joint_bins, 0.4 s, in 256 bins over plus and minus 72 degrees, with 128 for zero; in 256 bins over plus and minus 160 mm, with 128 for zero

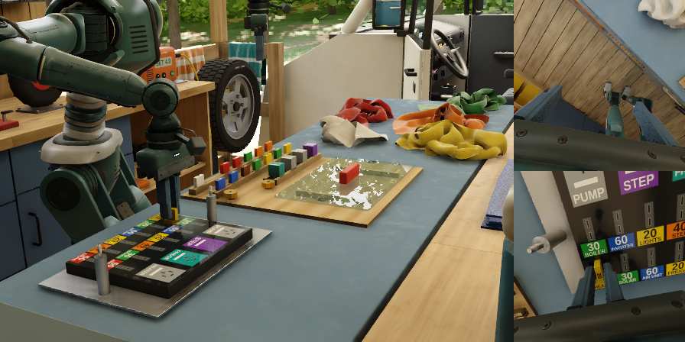R joints 87 107 -106 113 -97 71 34, 262 -517 46, 0 0 -100, -45 -89 0, 15. L joints -30 126 30 110 118 -76 34, 411 325 234, 0 0 -100, 0 -100 0, 110. Torso joints 437. Base. Camera 467 -1590 435, -4 96 -29, 100 3 -3

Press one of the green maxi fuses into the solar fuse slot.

129 129 129 129 128 130 128 57 128 128 128 128 128 128 128 255 128 128 128 128
